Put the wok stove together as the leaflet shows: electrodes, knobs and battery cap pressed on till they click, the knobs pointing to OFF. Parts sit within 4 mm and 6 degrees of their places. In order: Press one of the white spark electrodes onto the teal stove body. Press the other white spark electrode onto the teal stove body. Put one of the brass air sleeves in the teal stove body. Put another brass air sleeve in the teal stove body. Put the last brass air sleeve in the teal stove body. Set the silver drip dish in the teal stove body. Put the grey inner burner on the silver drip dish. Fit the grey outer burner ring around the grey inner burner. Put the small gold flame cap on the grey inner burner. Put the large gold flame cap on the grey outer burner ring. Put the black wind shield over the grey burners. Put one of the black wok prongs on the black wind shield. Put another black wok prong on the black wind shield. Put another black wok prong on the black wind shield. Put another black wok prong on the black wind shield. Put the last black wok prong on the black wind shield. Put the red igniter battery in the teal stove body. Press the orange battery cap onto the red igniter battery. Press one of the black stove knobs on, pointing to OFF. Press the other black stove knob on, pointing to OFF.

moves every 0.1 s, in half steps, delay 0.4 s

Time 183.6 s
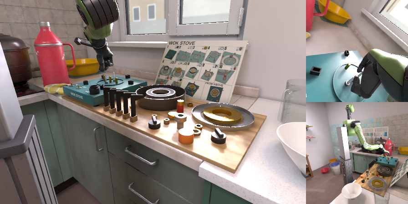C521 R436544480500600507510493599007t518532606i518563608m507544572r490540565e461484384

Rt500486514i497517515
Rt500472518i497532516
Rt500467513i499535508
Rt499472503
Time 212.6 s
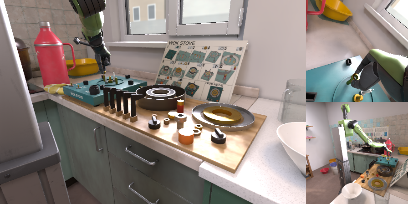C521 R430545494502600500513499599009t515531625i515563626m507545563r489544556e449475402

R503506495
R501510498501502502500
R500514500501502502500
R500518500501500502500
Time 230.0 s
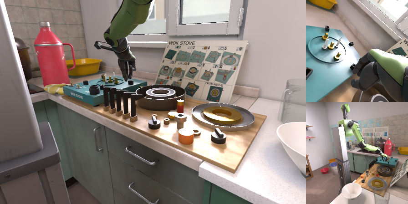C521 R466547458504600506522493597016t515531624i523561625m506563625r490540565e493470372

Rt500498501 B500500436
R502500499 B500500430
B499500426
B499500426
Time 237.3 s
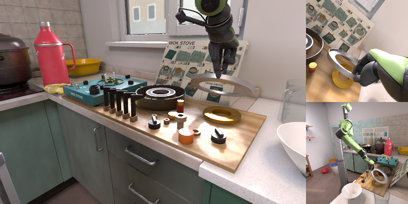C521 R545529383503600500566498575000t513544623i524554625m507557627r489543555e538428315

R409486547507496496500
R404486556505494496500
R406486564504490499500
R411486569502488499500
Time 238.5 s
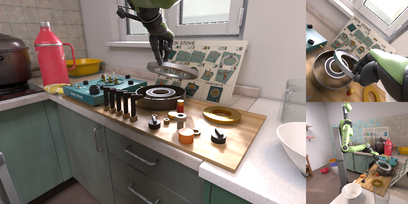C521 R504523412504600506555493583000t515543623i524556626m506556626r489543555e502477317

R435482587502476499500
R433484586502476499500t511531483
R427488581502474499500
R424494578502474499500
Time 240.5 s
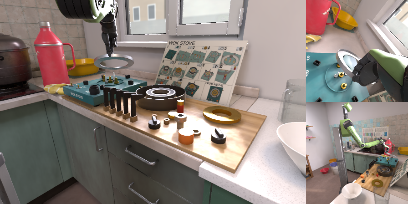C521 R446521472502600501489499599000t516543624i523556626m506554625r489543555e453479374

Rt492529484i496476487m499490493
Rt492533481i498480491m500497499
R498500499
R491500498
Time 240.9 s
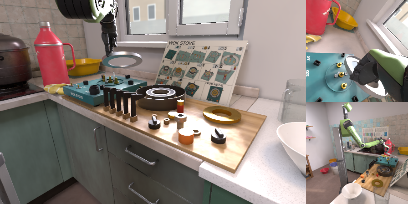C521 R446521471502600501489499599000t527544623i522555626m505545620r489543555e453479374

R485500498501500502500
R477500498499500504500t489516489i501479490
R468502499500500506500t490509494i501485493
R465502500500498506500t490509494i500485493
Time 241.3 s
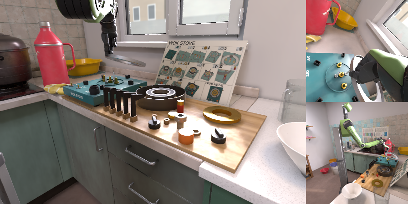C521 R446521471502600501489499599000t531549622i520555625m505539617r489543555e453479374

R464502498500498506500
R462500496500498508500
R462500496500500508500i498487494
R462500496500500508500
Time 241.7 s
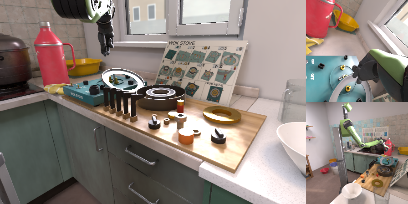C521 R441521471498600501489498599000t532565613i521550623m505538617r489543555e450479374

R466504497500498506500t487505498i499490496m500503502r500501498
R472510497499498504500t489497503i503495497m500506504
R481516499t489489507i503499498m501509505r500501498
R492526500t487482510i502503500m501510506r500501498
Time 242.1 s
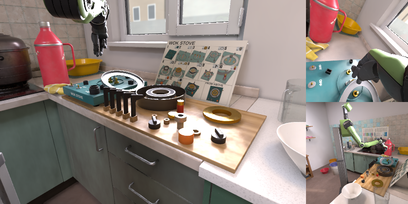C521 R432521471493600501488498599000t533564614i521548623m505538617r489543555e446479373

R498532499t486481510i501505500m501508504r500500501
R502530499t487482509r500499503
R502528499i500506501r500498505
R500526500i500506502
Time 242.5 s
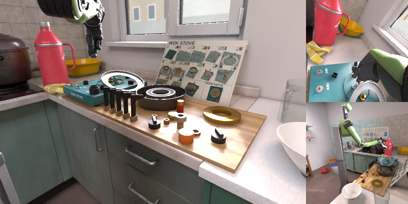C521 R426523470489599501487498599000t531563615i520549622m505543620r489544554e443479373

R499528498500500500500t488486505r500499503
R499528496i499506502
R498528494t489486504i499506503r500500502
R498528492t490486504
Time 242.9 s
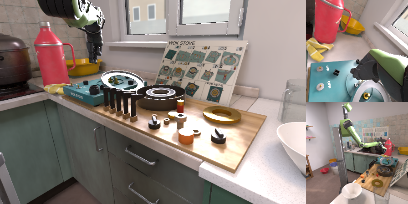C521 R426529470490599501487498599000t531558620i520549621m506551624r489543556e443479373

R498528492i499507503
R498530494t491486505i499507503
R498528494t492487505
R497524497502500499500t492487505i499508503
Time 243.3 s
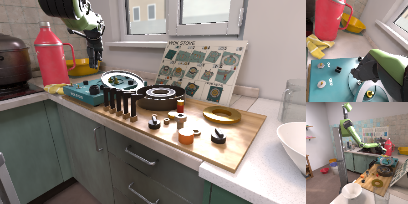C521 R426536469490599501487498599000t530557619i519549621m506551624r489542560e444479373

R497524497t493488504i498508503
R499522496t493486505i499511504m500499501r501498506
R499518496t493487505
R499514498i499509503r500499504
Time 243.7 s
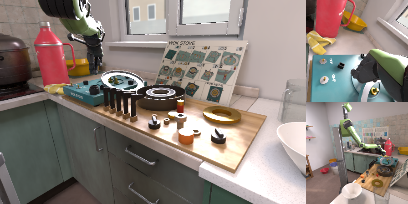C521 R425542468490600501487498599000t529555619i518548621m506552624r489542560e444479373

R499510498t495493502i499505502
R500504500t497499500
Rt497499499i499509501m500497498
Rt499512495i498502499m499490495r500501499
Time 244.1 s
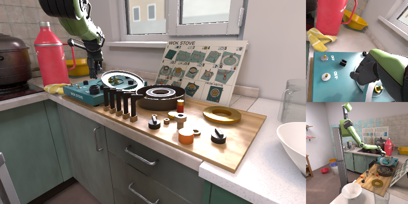C521 R425547467490600502487497599000t527545622i518553624m506554626r490540565e444479373

Rt501525488i497495496m499484491r500500497
R499496498t501521490i497496497m499486492
R501488496t499504497i498501499m501498497r500499500
R506476490t498486503i500506501m501516505r500500502
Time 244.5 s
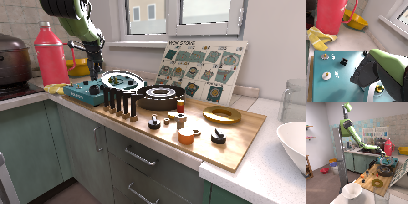C521 R425549467490600502488497599000t521539624i518554624m506554627r490540566e444479374

R514462482500502500500t498480504i500509502m501518505r500500503
R527464471501510504500t498484504i501507502m501516505
R545476462504518505500t498492502
R556486457504524507500
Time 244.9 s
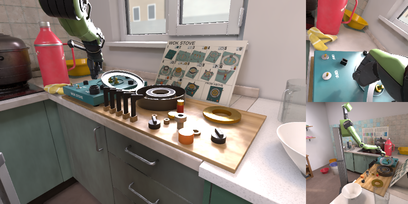C521 R425548467490600502488497599000t520549620i516558624m505542619r490540563e444479373

R560490454507526509500t498500500
R556496455507526510500
R554508456507526510500
R551516459509526510500
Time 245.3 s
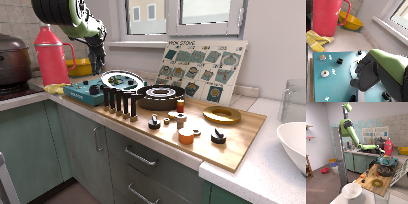C521 R431541461488599504495496600018t518530624i517568626m505560625r490540566e445484363

R549522459509524510500
R542526465508518508500
R534530472505512505500m500501500
R524530481503508503500t499501500
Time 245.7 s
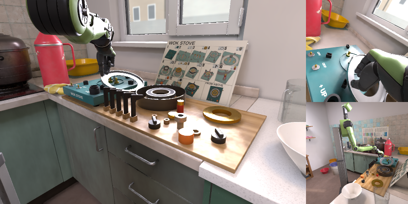C521 R441539452483598511513491599019t516530624i517568626m505561625r490540566e452489348

R515528487
R509520493
hold
hold
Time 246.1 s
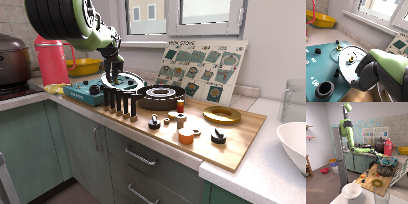C521 R452545444479596520529486595019t516530624i517568626m505561625r490540566e457491338

R502500499
hold
R500500500500500500500
Rt500494500i501505500m501507500
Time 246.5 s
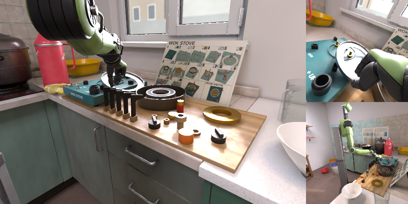C521 R454549442478595521531486594018t515531624i517568626m505562625r490540566e459491337

R498502501
R496504501499502502500
R495504504499504504500
R495504504499504504500
R495506504
R497504503499502502500
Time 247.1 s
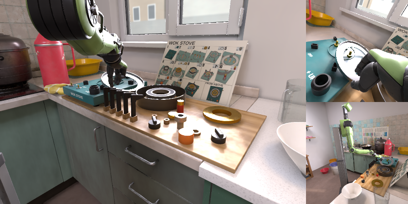C521 R454550442479595521531486594027t515527624i518572626m506567625r490540566e459491337

R498502501
hold
hold
hold
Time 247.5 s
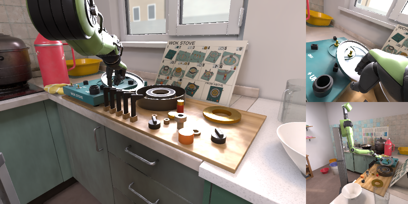C521 R453551443476595521534488593030t515526624i518573626m506568625r490540566e458491338

R499490502t500491501i498509500m501509501
R499478502
R500462500t500493500m500507500
R500452500
R500456500
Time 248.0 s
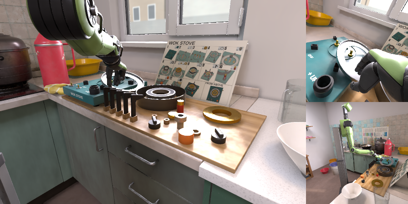C521 R453551443476595521534488593030t515525624i518573626m506568625r490540566e458491338

R499470498m501500500
R499486498
hold
hold
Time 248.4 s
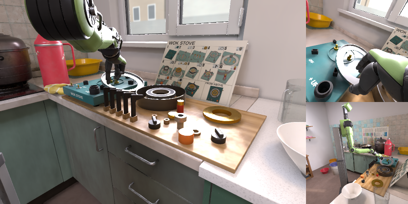C521 R452544443476595521534488593047t515517624i517582626m506577625r490540566e458491337

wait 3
Rt500491500i500508500m501509500
Rt500483500i498516500m501517500
Rt500476500i498522498m501524500
Rt500479499i499516497m501521500
Ri500511496
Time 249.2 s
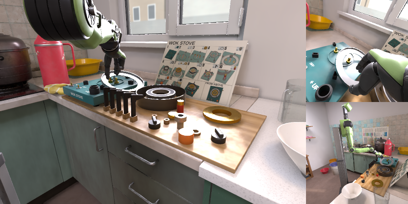C521 R452540443476595521534488593047t515517624i517582626m506577625r490540566e458491336

hold
hold
hold
hold
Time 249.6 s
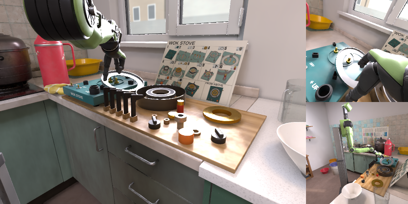C521 R452540443476595521534488593095t515493624i517604624m506600626r490540566e458491336

Rt500513502i500495502m500493500
Rt500516501i500491502m500489499
Rt500514501m500489500
Rt500510500i500497500m501489500
Rt500512500m501488500
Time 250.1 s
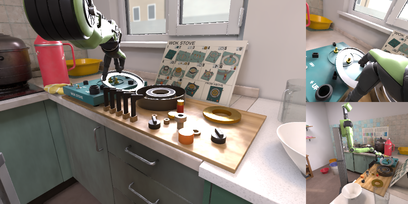C521 R452540443476595521534488593096t515488623i518606624m506605626r490540566e458491336

Rt500513500i500507498m501488500
Rt500511500i500515496m500488500
Rt500509500m500488500
Rt500508500m500488500
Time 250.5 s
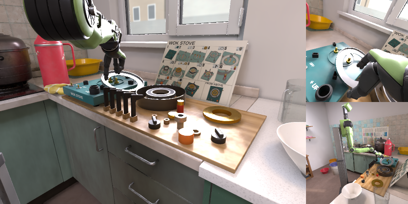C521 R452540443476595521534488593073t515505625i518593627m506592626r490540566e458491336

Rt500509500m500487500
Rt500509500m500489500
Rt500503500i500503499m500494500
Rt500504500m500497500
